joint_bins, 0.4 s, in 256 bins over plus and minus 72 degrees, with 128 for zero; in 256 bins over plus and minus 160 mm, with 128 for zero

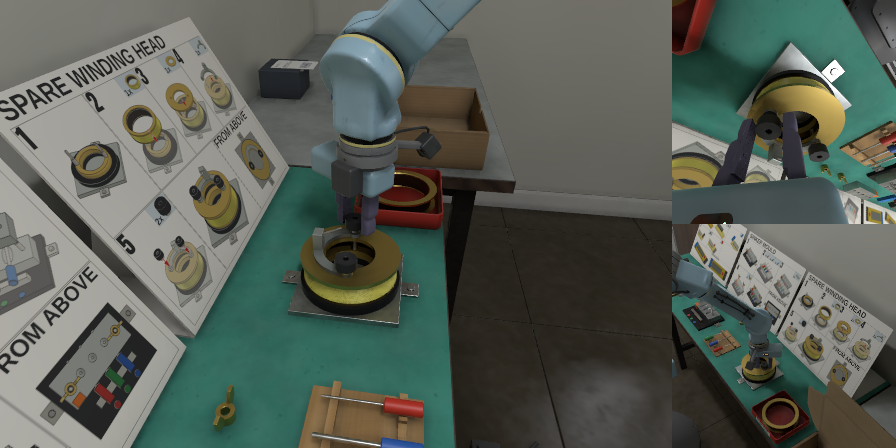R joints 69 41 35 108 -47 50 -80, 409 -343 857, -1 1 -100, -80 60 1, 31. Torso joints 472. Camera 370 122 1171, 13 -82 -56, -99 -16 -1

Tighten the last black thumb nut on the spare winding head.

136 132 138 127 117 134 72 110 128
